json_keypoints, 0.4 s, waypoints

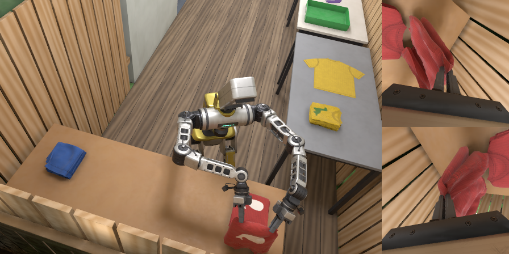R 625 -73 1033, 72 -7 -69, -53 57 -62, 3. L 691 51 1032, 45 -56 -69, 78 -13 62, 7. Base. Camera 1061 -496 2322, -60 18 -78, 20 98 7
{"right": {"points": [538.4, -64.4, 1115.1, 631.4, -79.8, 1039.9, 619.0, -66.5, 1025.4]}, "left": {"points": [636.6, 118.1, 1114.8, 701.6, 48.7, 1040.3, 680.4, 52.3, 1023.6]}, "base": [0.0, 0.0, 0.000]}

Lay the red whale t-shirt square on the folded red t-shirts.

{"right": {"points": [412.7, -0.9, 1044.6, 505.0, -15.9, 968.6, 493.1, -3.2, 954.8]}, "left": {"points": [511.4, 181.4, 1044.1, 576.0, 112.3, 969.0, 554.9, 116.0, 952.5]}}
